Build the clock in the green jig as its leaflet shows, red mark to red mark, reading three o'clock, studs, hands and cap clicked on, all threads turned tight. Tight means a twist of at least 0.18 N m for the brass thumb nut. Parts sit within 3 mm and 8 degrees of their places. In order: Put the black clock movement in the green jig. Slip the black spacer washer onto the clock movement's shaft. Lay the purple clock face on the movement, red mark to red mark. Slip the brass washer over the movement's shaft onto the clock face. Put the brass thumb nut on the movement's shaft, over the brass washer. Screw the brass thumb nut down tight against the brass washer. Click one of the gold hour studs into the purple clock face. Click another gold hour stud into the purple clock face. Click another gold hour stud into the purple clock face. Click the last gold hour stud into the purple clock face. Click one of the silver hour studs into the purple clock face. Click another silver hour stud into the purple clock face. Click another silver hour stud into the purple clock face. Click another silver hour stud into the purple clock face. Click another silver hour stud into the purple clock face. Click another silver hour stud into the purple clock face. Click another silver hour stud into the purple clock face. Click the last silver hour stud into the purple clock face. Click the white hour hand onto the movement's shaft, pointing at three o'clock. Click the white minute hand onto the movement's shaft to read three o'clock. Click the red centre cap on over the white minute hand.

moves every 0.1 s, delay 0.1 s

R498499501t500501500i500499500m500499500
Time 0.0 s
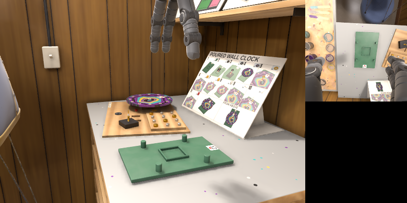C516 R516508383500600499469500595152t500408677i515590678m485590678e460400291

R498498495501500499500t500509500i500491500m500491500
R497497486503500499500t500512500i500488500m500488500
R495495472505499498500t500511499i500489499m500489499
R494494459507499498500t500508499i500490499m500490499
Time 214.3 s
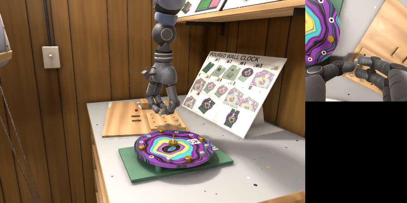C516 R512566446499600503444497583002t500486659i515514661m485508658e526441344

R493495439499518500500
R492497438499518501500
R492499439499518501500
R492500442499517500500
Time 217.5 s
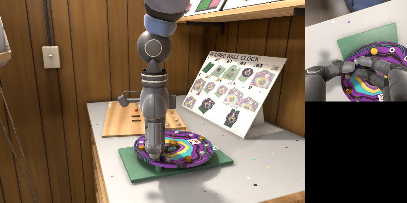C516 R505573388500600503500497600002t500486659i515514661m485508658e504446287

R499503501i500490495m500496498
R499502501t500509495i500489495m500496498
R499504502
R499505502
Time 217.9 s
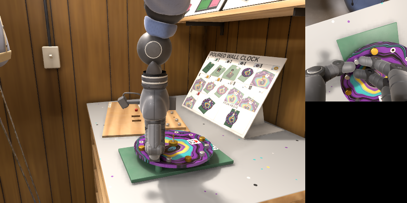C516 R505574388500600503500497600000t500487658i515514661m485504657e504447287

R499506502
R499507502
R499507502
hold
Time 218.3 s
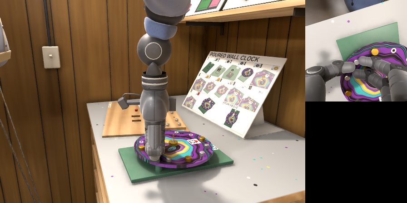C516 R505575388500600503500497600000t500486658i515514660m485502656e504447287

hold
R499503501t500507497i500492497
R499500501t500503499i500497499
R499498501t500499500i500501500m500501500
R499496501t500498500i500502500m500502500
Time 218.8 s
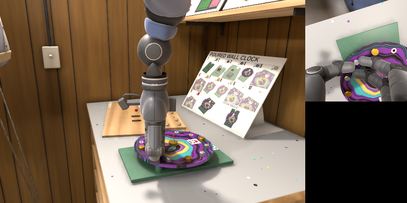C516 R505575388500600503500497600000t500486658i515514660m485502656e504448287

Rt500496500i500504500m500504500
R499496501t500495500i500505500m500505500
R499492501t500497500i500503500m500511502e499494498
R499487504i500501500m500511503
